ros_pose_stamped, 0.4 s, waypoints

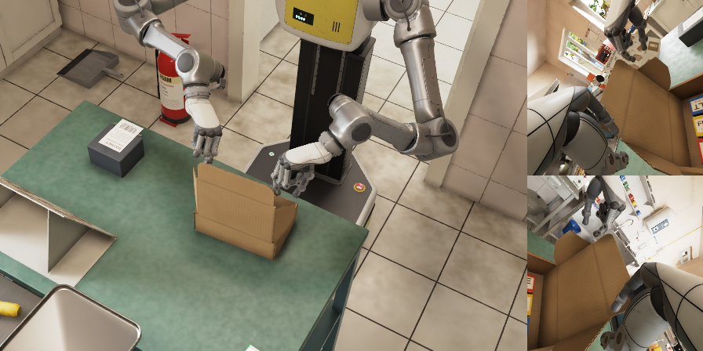R 719 -62 1075, 43 0 -90, 55 79 26, 21, tips 14 21 133, 17 70 134, 7 47 77, -11 43 68. L 719 171 1074, 41 -2 -91, -53 81 -26, 16, tips 15 -28 133, 17 -73 135, 7 -47 72, -11 -44 66. Base. Camera 1736 526 2362, -61 -25 -75, -43 90 5
right_pose: {position: {x: 0.7194, y: -0.0618, z: 1.0748}, orientation: {x: 0.314, y: 0.923, z: 0.071, w: 0.211}}
right_gripper: {position: 0.0206}
right_thumb: {thumb_x: 0.0139, thumb_y: 0.0214, thumb_z: 0.1333}
right_index: {index_x: 0.0168, index_y: 0.0696, index_z: 0.1339}
right_middle: {middle_x: 0.0069, middle_y: 0.0467, middle_z: 0.0770}
right_ring: {ring_x: -0.0106, ring_y: 0.0434, ring_z: 0.0679}
left_pose: {position: {x: 0.7185, y: 0.1711, z: 1.0742}, orientation: {x: -0.303, y: 0.929, z: -0.075, w: 0.198}}
left_gripper: {position: 0.0159}
left_thumb: {thumb_x: 0.0149, thumb_y: -0.0278, thumb_z: 0.1333}
left_index: {index_x: 0.0172, index_y: -0.0730, index_z: 0.1349}
left_middle: {middle_x: 0.0069, middle_y: -0.0468, middle_z: 0.0719}
left_ring: {ring_x: -0.0110, ring_y: -0.0437, ring_z: 0.0657}
base: {forward: 0.0000, left: 0.0000, turn_left: 0.000}

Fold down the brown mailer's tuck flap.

right_pose: {position: {x: 0.7111, y: -0.0490, z: 1.0926}, orientation: {x: 0.455, y: 0.860, z: 0.083, w: 0.217}}
right_gripper: {position: 0.0207}
right_thumb: {thumb_x: 0.0147, thumb_y: 0.0240, thumb_z: 0.1340}
right_index: {index_x: 0.0164, index_y: 0.0752, index_z: 0.1342}
right_middle: {middle_x: 0.0069, middle_y: 0.0467, middle_z: 0.0786}
right_ring: {ring_x: -0.0106, ring_y: 0.0434, ring_z: 0.0708}
left_pose: {position: {x: 0.7197, y: 0.1995, z: 1.0818}, orientation: {x: -0.383, y: 0.910, z: -0.124, w: 0.095}}
left_gripper: {position: 0.0297}
left_thumb: {thumb_x: 0.0133, thumb_y: -0.0183, thumb_z: 0.1339}
left_index: {index_x: 0.0167, index_y: -0.0825, index_z: 0.1354}
left_middle: {middle_x: 0.0069, middle_y: -0.0467, middle_z: 0.0792}
left_ring: {ring_x: -0.0110, ring_y: -0.0433, ring_z: 0.0706}
base: {forward: -0.0001, left: 0.0002, turn_left: 0.000}
